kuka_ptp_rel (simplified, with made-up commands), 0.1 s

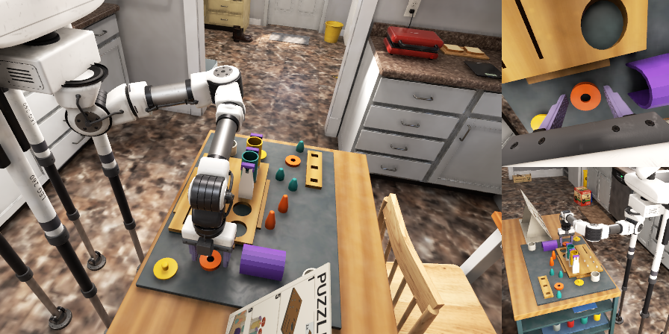R joints -26 100 94 114 82 81 3, 626 -231 25, 0 -1 -100, 100 -1 0, 66. Torso joints 652. Base. Camera 748 -619 672, -9 75 -66, 98 17 7

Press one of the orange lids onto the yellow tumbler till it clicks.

PTP_REL {A1 -0.03, A2 0.03, A3 -0.04, A4 0.05, A5 -0.02, A6 0.01, A7 0.00}
GRIP(26.2)
